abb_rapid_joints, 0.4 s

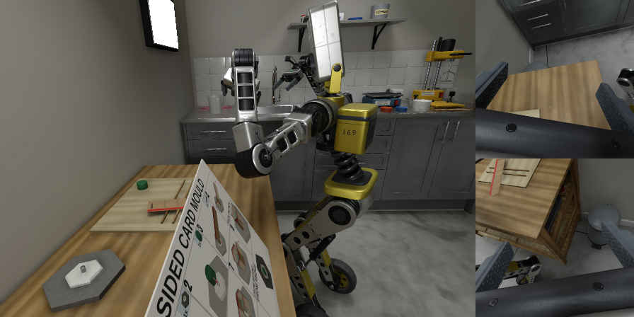R joints 71 60 -18 120 -64 89 3, 356 -175 1162, 31 73 -61, 90 -43 -5, 110. L joints 2 77 62 126 -53 95 -28, 275 290 1165, 53 -59 -61, -85 -35 -39, 110. Torso joints 337. Base. Camera -271 1006 1276, 58 -73 -36, -79 -61 -3
T_ROB_R: MoveAbsJ [70.6,59.9,-18.1,119.7,-64.5,88.9,2.8], vmax, fine, tool0;
T_ROB_R: g_MoveTo 110.0;
T_ROB_L: MoveAbsJ [2.1,77.1,62.5,126.3,-52.6,94.7,-28.4], vmax, fine, tool0;
T_ROB_L: g_MoveTo 110.0;
Set_torso [337.1];
Set_base [0.0,0.0,0.0];

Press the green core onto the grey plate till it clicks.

T_ROB_R: MoveAbsJ [70.7,59.8,-18.2,119.7,-64.6,88.9,2.8], vmax, fine, tool0;
T_ROB_L: MoveAbsJ [1.0,76.0,61.7,126.4,-55.5,95.0,-28.0], vmax, fine, tool0;
T_ROB_L: g_MoveTo 70.0;
Set_base [0.5,0.1,0.0];
